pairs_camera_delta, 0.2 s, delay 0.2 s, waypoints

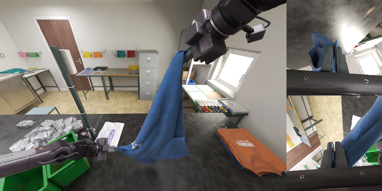R 124 -116 322, -29 26 92, -2 96 -27, 3. L -170 331 591, 64 36 68, -13 -82 56, 4. Base. Head 0 32. Camera 830, 0 -85 -53

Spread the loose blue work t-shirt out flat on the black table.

R: position x=-38 y=-24 z=-14 rotation rx=+0.2 ry=-0.2 rz=+0.1 grip=-3 | L: position x=+34 y=+26 z=+17 rotation rx=-2.0 ry=+3.2 rz=-1.4 grip=-4 | base forward=+0 left=+0 turn_left=+0.0 | head pan=+0.0 tilt=+0.1
